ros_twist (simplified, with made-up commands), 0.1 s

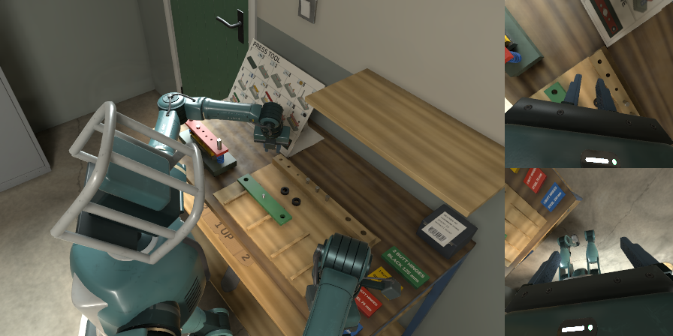R 375 -181 337, 0 0 -100, 0 -100 0, 110. L 405 508 134, 11 33 -94, 95 -31 0, 27. Base. Camera 194 -481 1055, 10 70 -71, 99 -14 0

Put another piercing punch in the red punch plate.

right_twist: {linear: {x: 0.000, y: 0.000, z: 0.000}, angular: {x: 0.00, y: 0.00, z: 0.00}}
right_gripper: {position: 0.110}
left_twist: {linear: {x: 0.177, y: -0.141, z: -0.034}, angular: {x: 0.00, y: 0.01, z: -0.40}}
left_gripper: {position: 0.027}
cmd_vel: {linear: {x: 0.000, y: 0.000}, angular: {z: 0.00}}
